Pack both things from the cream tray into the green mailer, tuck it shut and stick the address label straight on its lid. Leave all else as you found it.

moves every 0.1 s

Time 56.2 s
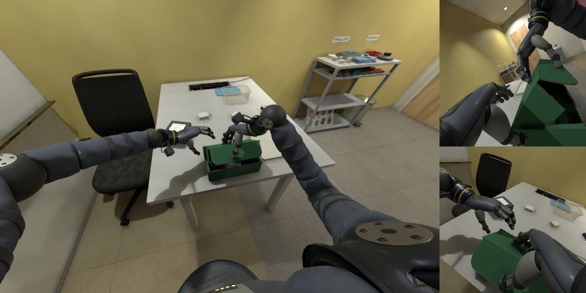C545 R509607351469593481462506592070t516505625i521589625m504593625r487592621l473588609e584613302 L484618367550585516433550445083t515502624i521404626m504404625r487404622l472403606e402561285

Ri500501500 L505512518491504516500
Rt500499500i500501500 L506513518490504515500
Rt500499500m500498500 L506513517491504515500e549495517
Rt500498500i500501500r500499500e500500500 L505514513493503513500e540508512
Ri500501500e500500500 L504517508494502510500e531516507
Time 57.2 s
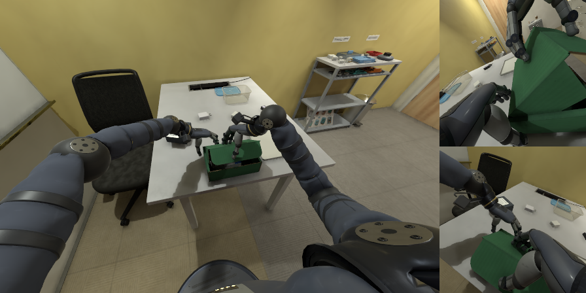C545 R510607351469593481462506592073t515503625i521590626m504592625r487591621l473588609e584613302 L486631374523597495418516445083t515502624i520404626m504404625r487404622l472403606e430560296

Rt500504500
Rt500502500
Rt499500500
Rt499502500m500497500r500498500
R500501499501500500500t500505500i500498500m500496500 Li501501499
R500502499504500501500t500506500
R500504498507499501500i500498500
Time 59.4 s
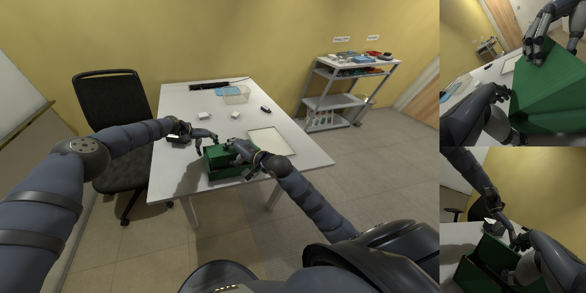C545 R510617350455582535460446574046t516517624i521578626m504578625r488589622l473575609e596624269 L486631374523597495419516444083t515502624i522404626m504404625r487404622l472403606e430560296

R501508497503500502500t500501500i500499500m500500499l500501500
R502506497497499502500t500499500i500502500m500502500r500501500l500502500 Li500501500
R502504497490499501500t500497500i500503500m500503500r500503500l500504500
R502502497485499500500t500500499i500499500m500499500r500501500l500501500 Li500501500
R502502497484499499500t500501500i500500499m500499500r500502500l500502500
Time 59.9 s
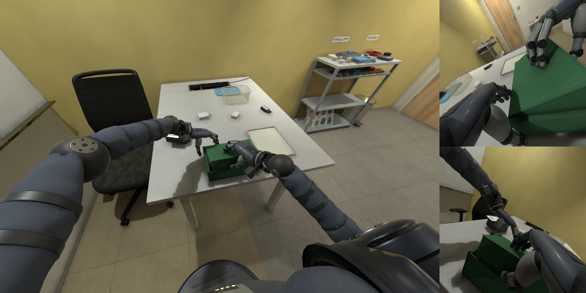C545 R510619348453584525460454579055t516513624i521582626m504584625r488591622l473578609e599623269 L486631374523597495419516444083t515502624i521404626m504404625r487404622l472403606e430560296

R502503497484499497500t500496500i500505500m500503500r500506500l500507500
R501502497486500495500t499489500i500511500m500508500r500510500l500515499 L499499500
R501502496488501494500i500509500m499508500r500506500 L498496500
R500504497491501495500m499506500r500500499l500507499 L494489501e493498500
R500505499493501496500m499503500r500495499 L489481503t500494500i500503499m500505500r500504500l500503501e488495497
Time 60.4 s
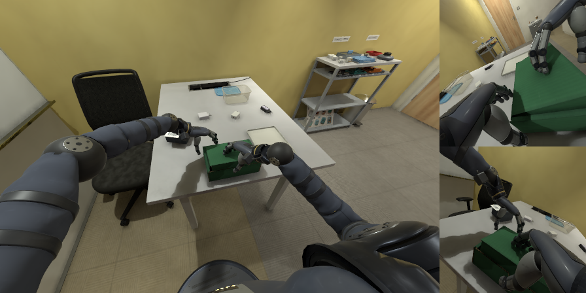C545 R511621346461592504458478588073t515504624i521590625m505594625r488597622l472593608e598619279 L484628374523597495418516444083t515502624i521405626m504404625r487404622l472403606e428559296

R499507499494500497500m499501500r500494500e494500506 L480474502500499499500t500487500i500511499m500513500r500512500l501511503
R499508499495500498500m499500500r500495500 L473470501501498499500t500487500r500512500l500509503
R500509499496500498500m499499500r500494500 L468473500503496497500t500487500i500513500m500512500r500512500l500510502
R500508499m500496500r500493500 L466479499505493494500t500489500i500513500m500512500r500512500l500513500
R500504500498500499500r500493501 L465486499507490492500t500490500i500513500m500512500r500512500
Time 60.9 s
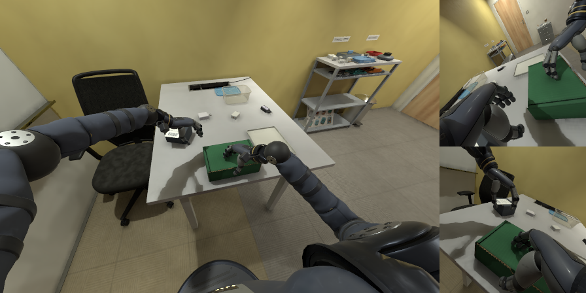C545 R512625345464593498457485589073t515503624i521590625m504592625r488593621l472593608e597620280 L468615374529596504425525439046t515484624i521423625m504423625r487422622l473421609e413551290

R502498500t500496500i500504500m501501500r500497501l500503499 L466490500509489491500t500491500i500512500m500512500r500512500l500510500
R506489502500500500500r499499501 L467492501510488490500t500491500i500510500m500510500r500507500l500505500
R510482504502498501500t500506500i500495500m500495500r499495500l500496501 L469495501509487490500t500492500i500504500m500505500r500505500l500505500
R514480508504495501500t500513500i500488500m500488500r500488500l500489502 L471498502509487490500t500497500i500503500m500503500r500504500l500505500
R517483512507493502500t500513500i500488500m500488500 L474501502509488490500t500497500l500504500
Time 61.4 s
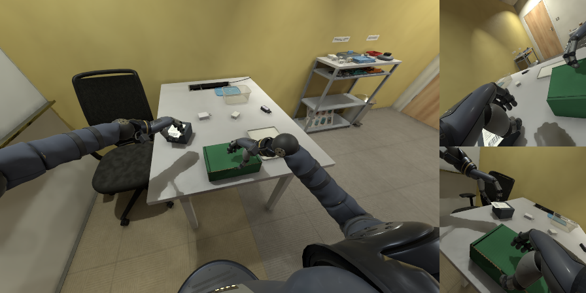C545 R517617348463593500453482586060t515509624i521585625m504585625r487583622l472586609e600616283 L451611376542586529448549430025t515474624i521433625m504434625r487433622l472430609e392558277

R518488516510490503500t500512500i500488500m500488500r500488500l500487500 L477506503510488490500t500498499i500502500m500501500
R519492518512488504500t500510500i500488500m500488500r500488500l500488500 L480508504510488490500t501489497i500506499m500503499
R520493518513487504500t500509500i500488500m500488500r500488500l500488500 L481510504509487490500t500498500i500501500m500501500
R520493518513487503500t500509500i500488500m500488500r500488500l500488500e511492495 L482510504509487490500t500493498i500503499m500502499
R520493519513487503500t500509500i500495500m500490500r500494500l500495500e506496497 L483509503510488490500t499505502i500497501m500499501
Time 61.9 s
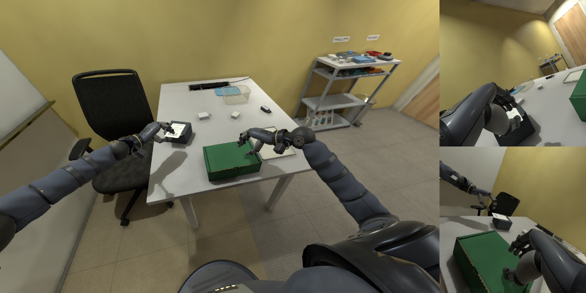C545 R527612358456589511437460566029t515524624i521567626m504568625r487566622l472568609e609610280 L441615379546570554475569432015t516467623i521437624m504436624r487434622l472432609e386581265

R520494520513487504500t500509500i500494500m500495500r500496500l500495500 L483509503509489491500
R520494519513487504500t500503500i500496500m500496500 L487508503507491493500
R520494518513488504500t500504500 L492505502504494495500
R519494518513488503500t500505499i500497499m500498500 L497503501
R517495517511488502500t500502500i500499500 L499501500501499499500
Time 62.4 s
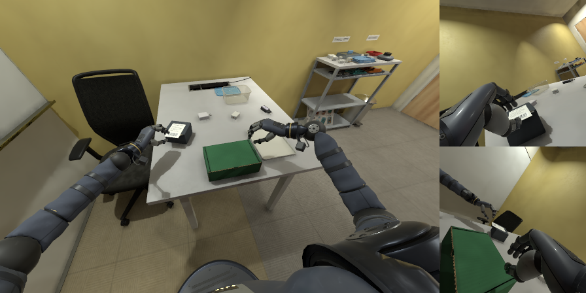C545 R537609369446581520428442538015t515532624i521562625m504562625r488563622l472565609e607610282 L435617380545561565490576436022t515472625i521435626m504435626r487434622l472432609e390598258

R513496513509491502500
R508498507506495502500m500501500
R504499503503497501500
R501499501501499500500
hold
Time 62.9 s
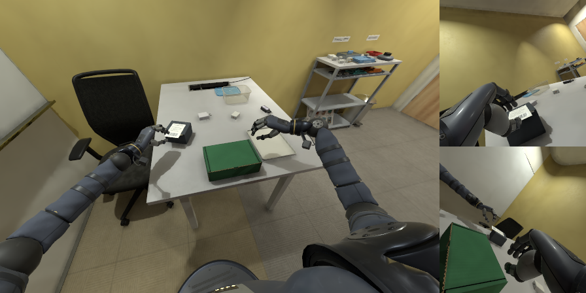C545 R540608372442578522427438528016t515531624i521562626m504563625r488563622l472565609e604611286 L435617380545560566490576436022t515472625i521435626m504435626r487434622l472432609e391599258

hold
L501502503
L502505506
L502508510
L502511513
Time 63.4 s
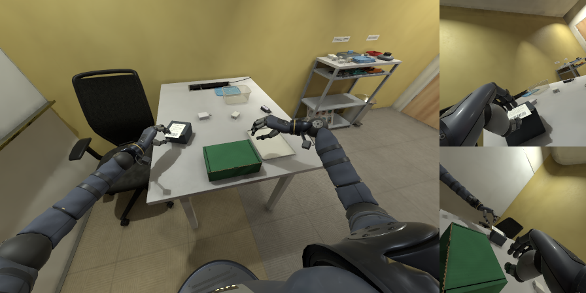C545 R540608372442579522427438528016t515531624i521562626m504563625r488563622l472565609e604611286 L436620384545560566490576436022t515472625i521435626m504435626r487434622l472432609e394600260

L502512514
L503511513
L502509511
L501508509
L501506507
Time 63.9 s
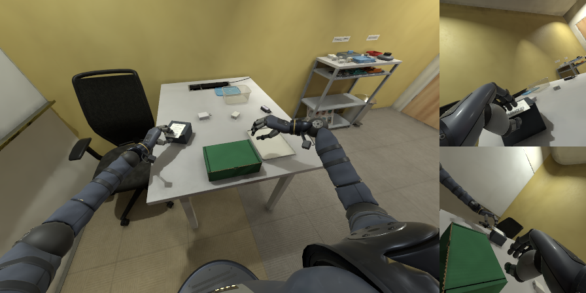C545 R540608372442579522426438528016t515531624i521562626m504563625r488563622l472565609e604611286 L437625390545560566490576436022t515472625i521435626m504435626r487434622l472432609e401601267

L501503504
hold
L500501500
Lt500495500i500505500m500505500r500505500l500504500
Lt500494500i500506500l500505500
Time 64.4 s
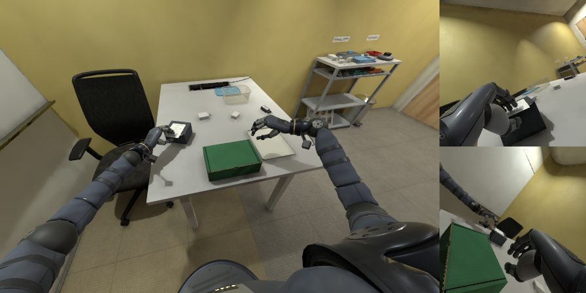C545 R540608372442579522426438528016t515531624i521562626m504563625r488563622l472565609e604611286 L437626391545560566490577436018t515470625i521437626m504437626r487436622l472434609e403602268

Lt500494500i500506500m500506500r500505500l500505500
Lt500495500i500506500m500501500r500501500l500505500
Lt500495500i500506500l500505500
Lt500495500i500506500m500500499l500505500
Lt500494499i500507499l500505500
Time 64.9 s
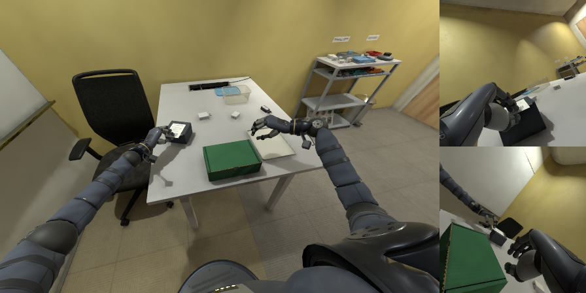C545 R540608372442579522427438528016t515531624i521562626m504563625r488563622l472565609e604611286 L437626391545560566490577436006t515464625i521445626m504439626r487438622l472442609e403602268

Lt500493499l500505500
Lt500493497m500503499r500502499l500505500
Lt502483493i499509496m500505498r500503499
Lt503474488i498515493m500508497r500504499
Lt503473487i498516492m501509496
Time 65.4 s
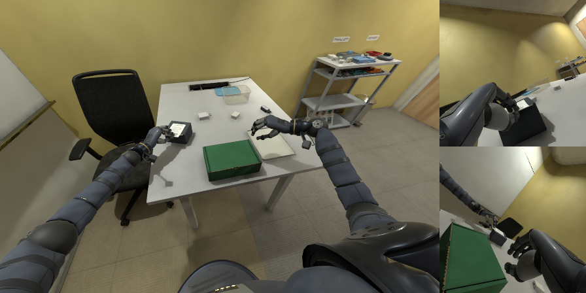C545 R540607372442579522427438528016t515531624i521562626m504563625r488563622l472565609e604611286 L437625391545560566490577437000t515458623i521446626m504440625r487440621l472447609e403602268

Lt503476489i498518492r501504499
Lt503478490r501504499
Lm500507497
hold
hold
hold
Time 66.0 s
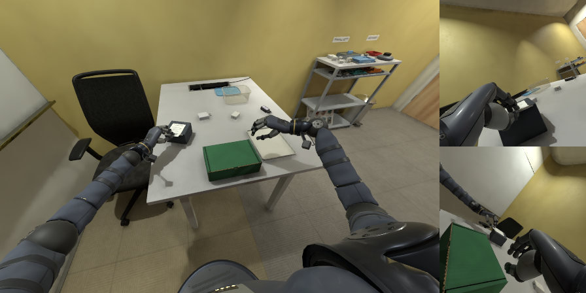C545 R540608372442579522427438528016t515531624i521562626m504563625r488563622l472565609e604611286 L437625391545560566490577437000t516457623i522446626m504441624r488441621l472447609e403602268

Le504505499
Le507509498
Le509510498
Le509510498
Le510510499
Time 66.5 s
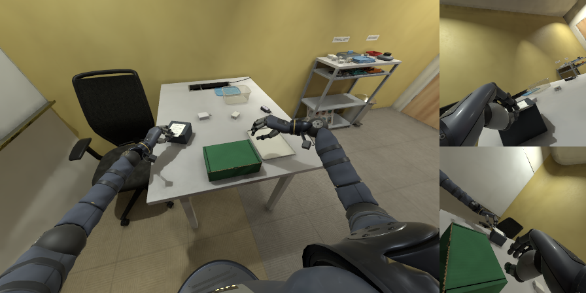C545 R540608372442579522427438528016t515531624i521562626m504563625r488563622l472565609e604611286 L437625391545560566490577437000t516457623i523446626m504441624r488441621l472447609e406606267

Le511510499
Lt502480490i497519491r500504498e511509499
Le512509500
L500504500e512508500
L499502500e507505499
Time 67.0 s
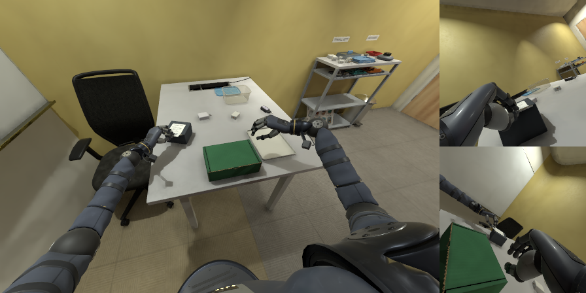C545 R540608372442579522427438528016t515531624i521562626m504563625r488563622l472565609e604611286 L437625391545560566490577437000t515457623i521446626m504442624r488441621l472447609e412611266

L499499499
R500500500 L499492497500500500500
L498484495
L497476492502500500500t504480491m500503499r500501500
L498470490505500499500t503489496i499514494m500501500r500499501
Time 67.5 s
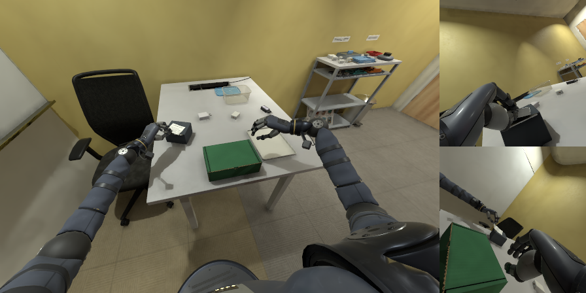C545 R540607372442579522427438528016t515531624i521562626m504563625r488563622l472565609e604611286 L437616388545558568490579439000t514456622i520447625m504443624r488444620l472447609e408610264

L499468487507501498500t503490497
L500467483509500498500
L506470480509499499500i501513494
L516475479508498499500t504486494i501515493m500503498r500501500
L527483481506496499500t504483493i500516493
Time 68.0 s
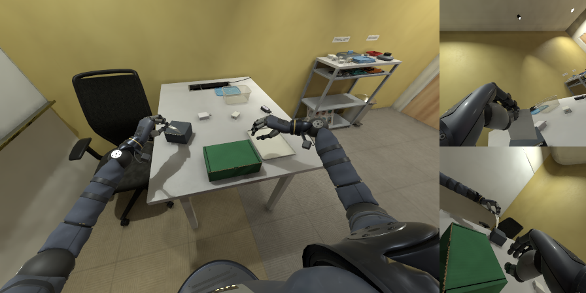C545 R540607372442579522426438528016t515531624i521562626m504563625r488563622l472565609e605611286 L441600379544546577493587451000t515457623i523449625m504442624r488443621l472447609e402612255

L537490483504494499500t504481491i497516492m500505498r500502500
L541495485502494499500t503484493i495513493m500505498e476476504
L538499486501495500500t504482492i495514493m500506498e480473511
L538501487500495500500t505481491i497515492r500502499e495483514
L545502486499494500500t508481492e509495515
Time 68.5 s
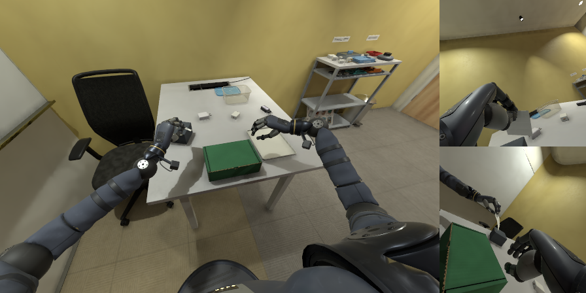C545 R540607372442579522426438528016t515531624i521562626m504563625r488563622l472565609e605611286 L463599371536544582499588453000t511456622i518448625m504442625r488445620l472447609e394604257

L549501485499493500500t509481492i502517492e519504516
L550501484500492500500e526510516
L549501484500492500500e532513516
L549501484500493501500t506484493i498515493e538515514
L549500484500493501500t506485494i497514494e543516513
